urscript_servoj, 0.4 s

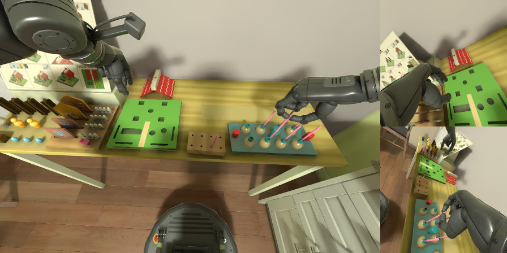R joints 87 83 -55 125 113 -66 -18, 393 -245 954, 7 10 -99, 48 87 12, 0, tips 18 37 106, 20 52 108, 6 44 67, -10 41 60, -21 41 54. L joints 126 51 -91 122 77 -92 81, 479 195 983, 0 0 -100, -98 -21 0, 32, tips 15 -23 124, 24 -70 125, 7 -70 125, -10 -40 66, -21 -39 59. Torso joints 169. Base. Camera 164 1 1237, 57 2 -82, 2 -100 0
servoj([1.5205, 1.4425, -0.9591, 2.1890, 1.9795, -1.1542, -0.3080]) # right
rq_move(255) # right
set_thumb([0.018, 0.037, 0.106]) # right
set_index([0.020, 0.052, 0.108]) # right
set_middle([0.006, 0.044, 0.067]) # right
set_ring([-0.010, 0.041, 0.060]) # right
set_little([-0.021, 0.041, 0.054]) # right
servoj([2.1939, 0.8974, -1.5862, 2.1247, 1.3368, -1.6116, 1.4083]) # left
rq_move(171) # left
set_thumb([0.015, -0.023, 0.124]) # left
set_index([0.024, -0.070, 0.125]) # left
set_middle([0.007, -0.070, 0.125]) # left
set_ring([-0.010, -0.040, 0.066]) # left
set_little([-0.021, -0.039, 0.059]) # left
set_torso([0.169])
set_base([0.000, 0.000, 0.0000])

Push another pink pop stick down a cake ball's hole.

servoj([1.5119, 1.4445, -0.9634, 2.1894, 1.9757, -1.1417, -0.3153]) # right
set_thumb([0.018, 0.039, 0.105]) # right
set_index([0.020, 0.050, 0.107]) # right
servoj([2.1936, 0.8973, -1.5865, 2.1238, 1.3364, -1.6112, 1.4079]) # left
set_thumb([0.015, -0.024, 0.124]) # left
set_index([0.024, -0.071, 0.125]) # left
set_ring([-0.010, -0.041, 0.065]) # left
set_base([0.000, 0.000, -0.0002])
